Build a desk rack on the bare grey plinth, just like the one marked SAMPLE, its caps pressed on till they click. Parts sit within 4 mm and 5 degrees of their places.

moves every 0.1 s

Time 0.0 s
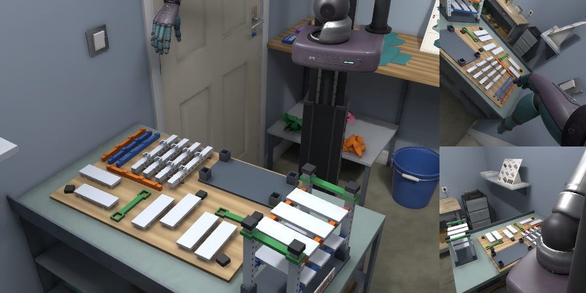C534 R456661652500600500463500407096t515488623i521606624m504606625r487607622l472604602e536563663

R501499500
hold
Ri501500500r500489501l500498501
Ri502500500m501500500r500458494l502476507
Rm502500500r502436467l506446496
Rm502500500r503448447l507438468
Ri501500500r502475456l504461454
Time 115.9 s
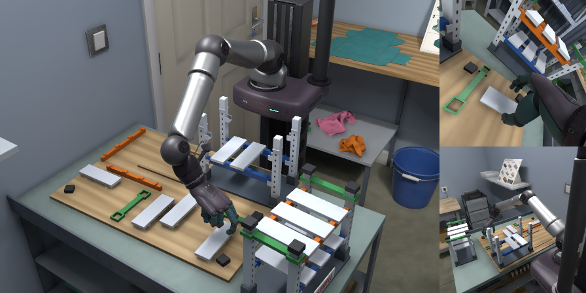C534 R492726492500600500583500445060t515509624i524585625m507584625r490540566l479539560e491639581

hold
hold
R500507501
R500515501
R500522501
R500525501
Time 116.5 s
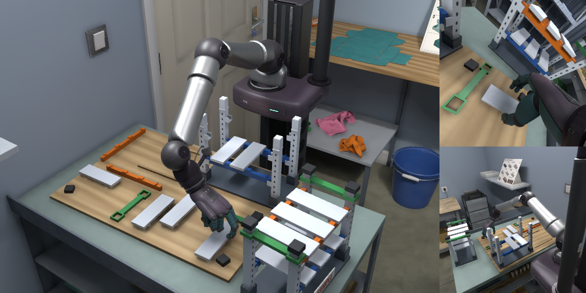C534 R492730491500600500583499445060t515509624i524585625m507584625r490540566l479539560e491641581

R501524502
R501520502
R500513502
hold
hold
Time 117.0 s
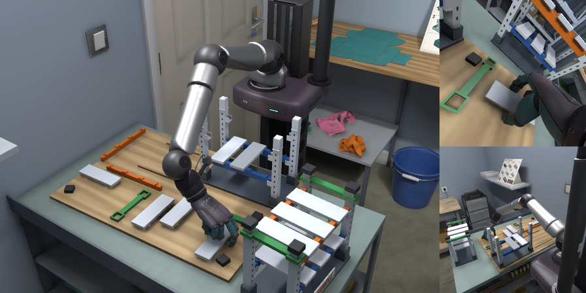C534 R492737492500600500583499445060t515509624i524585625m507584625r490540566l479539560e490645580

R500500501t500505500i500495500m500495500
hold
Rt500505500i500495500m500495500
Rt500504500i500495500m500495500
Rt500504500i500495500m500495500
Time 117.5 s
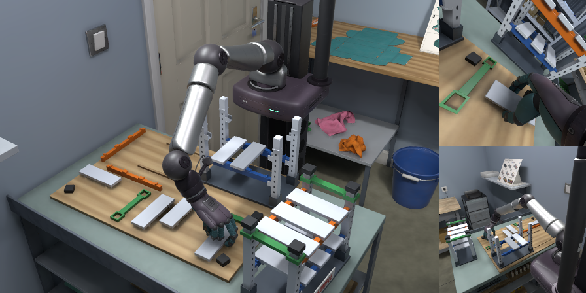C534 R492737492500600500583499445049t515514624i524579626m507578625r490540566l479539560e490646580

Rt500504500i500495500m500495500
Rt500499500i500495500m500499500
Rt500503500i499498500m500498500
Rt500510499i499497500m500496499r500500498l500500498
Rt501516498i499495499m500493498r500500497l500500497
R500498502i499494499
R500490502t501516497i499492498m499491497r500500497l501500497
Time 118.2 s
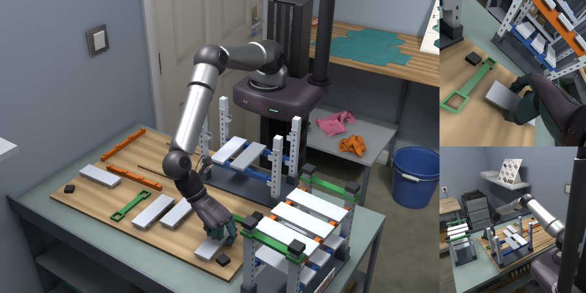C534 R492737492500600500583499445044t515517624i524575626m507575625r490540563l479539557e490646580

R500481503m499491498r500500497
R503468508l501501498
R507459517501500500500i500492499m500492498r500500497l500500498
R512455531503500499500
R517455544504500499500r500501497l500500498
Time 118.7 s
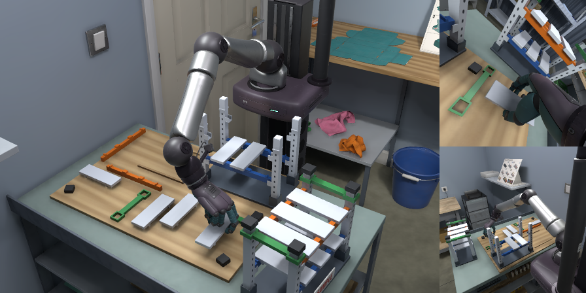C534 R493728494500600500583500445043t515516624i524575625m506575625r490540560l479540554e491636584

R519457555e508441538
R519459561503500499500e510441544
R517461564501500499500r500501499l500501498e512443548
R517463565
R520466565
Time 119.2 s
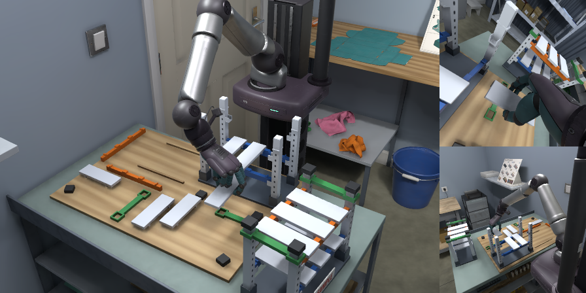C534 R500710517501600503583500445043t515516624i524575625m506575625r490541557l479541552e494613601

R525468565499501500500r499501499l500501499
R534473562
R542480558499502500500
R551490551
R556500542500501500500
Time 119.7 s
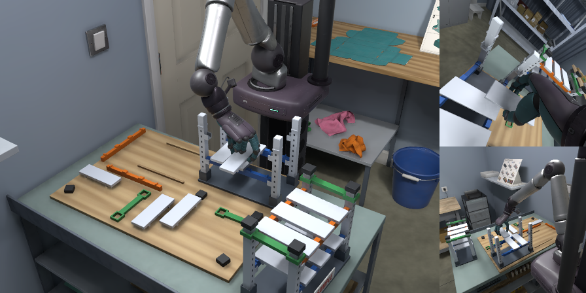C534 R513701540501600501582500443043t515516624i524575625m506575625r490542556l478542551e505596620

R555511532500500501500
R550517522499499501500
R538518514
R526514508
R515509505499499500500
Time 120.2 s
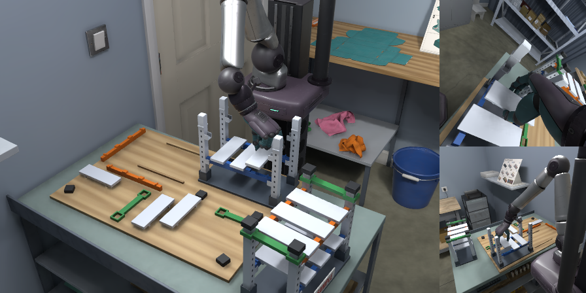C534 R531706549500600501583500444043t515516624i524575625m506575625r490542556l478542551e510593624

R508505503
R504502502
hold
hold
hold
R501503501499500501500
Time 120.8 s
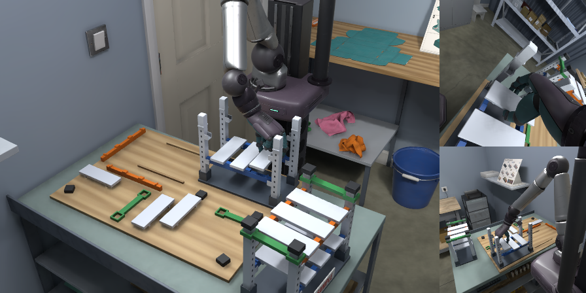C534 R533708549500600500583500444043t515516624i524575625m506575625r490542556l478542551e510593623

R502508502498500501500
R502512502
R501513502
R500514501
R500513501
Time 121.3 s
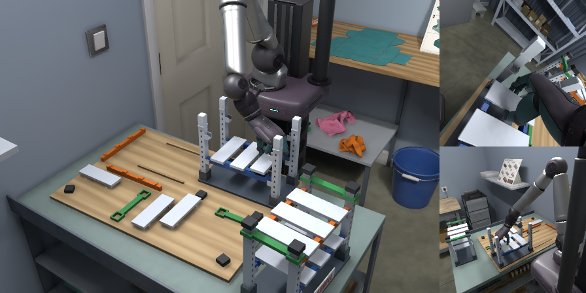C534 R533712549499600499583500444043t515516624i524575625m506575625r490542556l478542551e507595622

R500510501
hold
hold
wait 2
R500500501t500512498i499494499m500494498r500501500
Rt500504500i500498500m500498500
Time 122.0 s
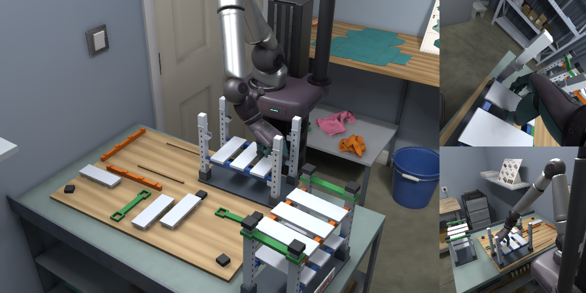C534 R533714549499600498583500444044t515516624i524575625m507575625r490543556l478542551e505596620

Rt500499500i500501500m500501500r500499500
Rt500497500i500503500m500503500r500499500
Rt500495500i500505500m500505500
Rt500495500i500507500m500507500r500499504l500499503
Rt500498500i500505500m500505500
Rr500499507l501498506
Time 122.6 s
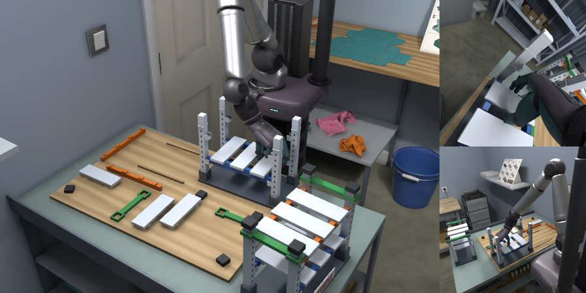C534 R533714549499600498583500444057t515511624i524582626m507582626r490541560l478540553e505596620

R500498502t500501500l501499503
R500491502r500500504
R499481502t500507500i500494500m500494500r500500503l500500504
R493467503501503500500t500512500i500488500m500488500
R485456505502507501500t500512500i500488500m500488500
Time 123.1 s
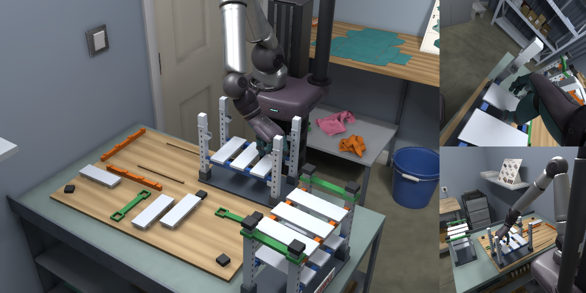C534 R532709549499600499582500443040t515519624i524574626m507574626r490540566l478539559e508594623

R473448508503513501500t500510500m500494500
R463446510505518500500t500503500i500495500m500495500
R455446511506521500500t500503500
R449448512506523500500m500497499
R446452513506524500500t501507498i499495499m500496498r500500498l501500498
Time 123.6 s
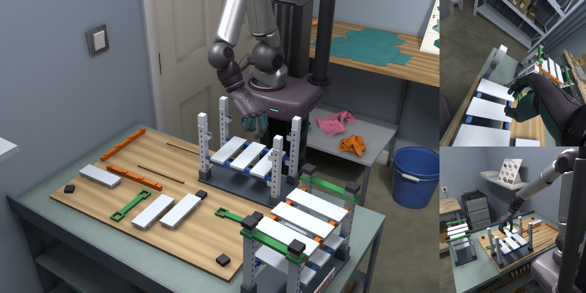C534 R517688552499600505566504425026t515526624i524567626m507567625r490540566l478539560e522587635

R443456513505525500500t500501500i500499500m500499500r500500501l501500500
R441463513505526500500r500500501
R439470514504526501500r500500501
R437480514504526502500i500501500
R436488514503525502500
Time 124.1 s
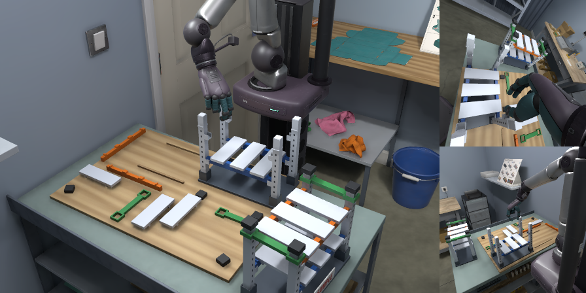C534 R494676557501599511537510408025t515527624i524566625m507567625r490540566l479539560e527586640

R434499514502525503500
R434510514501525503500
R434521514500525504500
R436530513499525504500
R438537512498524505500
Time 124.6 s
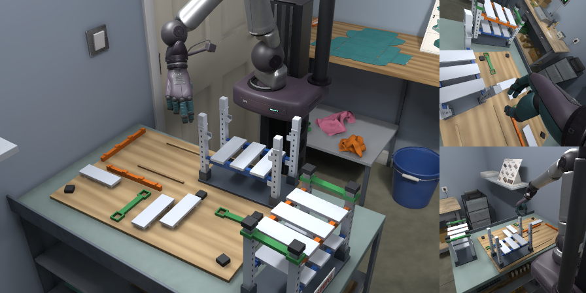C534 R469682561502599511505511401025t515526624i524567625m507567625r490540566l479539560e521587638

R441543511497523504500
R444548509497522504500
R447551507496521504500
R449554505496521503500
R451555504496521503500
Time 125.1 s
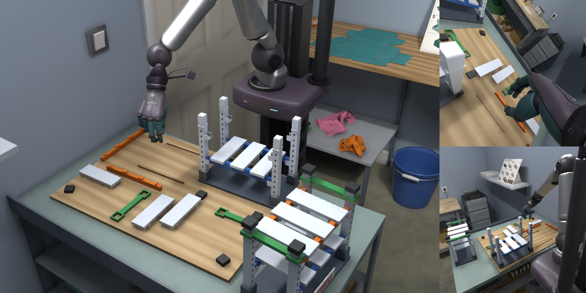C534 R447701564500600507475507403025t515526624i524567625m507567625r490540566l479539560e506592633

R453557502496521502500
R456557501496521502500
R460552500496520501500
R466546499496518501500
R474535499497514501500
